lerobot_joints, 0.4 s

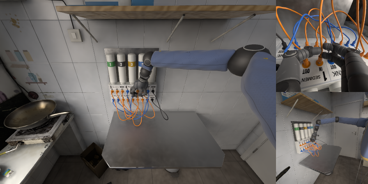R joints 105 17 -102 90 -63 5 66, 880 112 291, 24 27 -93, -19 96 22, 0, tips 0 -13 159, 15 10 161, -15 9 160. Torso joints 713. Base. Head 7 31. Camera 149 8 773, 85 11 -52, 13 -99 0
{"j1.pos": 104.9, "j2.pos": 17.1, "j3.pos": -101.9, "j4.pos": 89.6, "j5.pos": -63.5, "j6.pos": 4.9, "j7.pos": 65.7, "grip.pos": 0, "thumb_x.pos": 0.0, "thumb_y.pos": -13.1, "thumb_z.pos": 159.2, "index_x.pos": 15.2, "index_y.pos": 9.9, "index_z.pos": 160.8, "middle_x.pos": -15.2, "middle_y.pos": 9.4, "middle_z.pos": 160.1, "t1.pos": 713.5, "forward.pos": 0.0, "left.pos": 0.0, "turn_left.pos": 0.0, "pan.pos": 7.5, "tilt.pos": 30.8}

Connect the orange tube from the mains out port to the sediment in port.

{"j1.pos": 104.7, "j2.pos": 16.7, "j3.pos": -102.0, "j4.pos": 88.7, "j5.pos": -63.4, "j6.pos": 5.1, "j7.pos": 65.1, "grip.pos": 0, "thumb_x.pos": 0.0, "thumb_y.pos": -8.4, "thumb_z.pos": 156.3, "index_x.pos": 15.2, "index_y.pos": 6.8, "index_z.pos": 158.7, "middle_x.pos": -15.2, "middle_y.pos": 6.2, "middle_z.pos": 158.2, "t1.pos": 713.5, "forward.pos": 0.0, "left.pos": 0.0, "turn_left.pos": 0.0, "pan.pos": 7.4, "tilt.pos": 30.8}
